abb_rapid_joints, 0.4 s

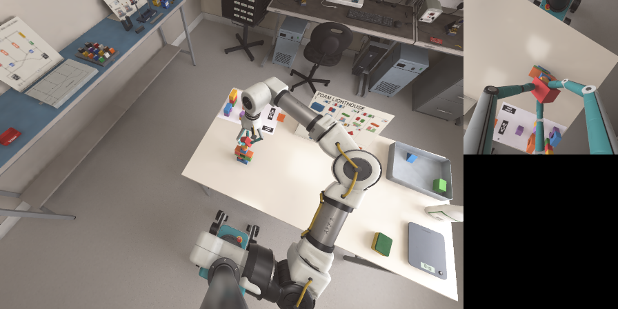R joints 128 8 -109 75 -57 87 155, 534 99 267, 0 0 -100, 8 100 0, 33, tips 0 -20 199, 23 11 199, -21 10 199. Torso joints 267. Camera 130 19 989, 38 16 -91, 38 -93 0
MoveAbsJ [127.6,8.2,-108.9,74.7,-56.7,86.5,154.6], vmax, fine, tool0;
g_MoveTo 33.1;
Set_thumb [0.0,-19.8,198.8];
Set_index [22.8,11.3,199.2];
Set_middle [-21.4,10.1,199.3];
Set_torso [267.0];

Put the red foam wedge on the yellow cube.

MoveAbsJ [127.6,8.1,-108.9,74.4,-56.6,86.6,154.5], vmax, fine, tool0;
g_MoveTo 55.6;
Set_thumb [0.0,-35.8,199.0];
Set_index [30.3,17.5,199.2];
Set_middle [-31.0,17.8,199.3];
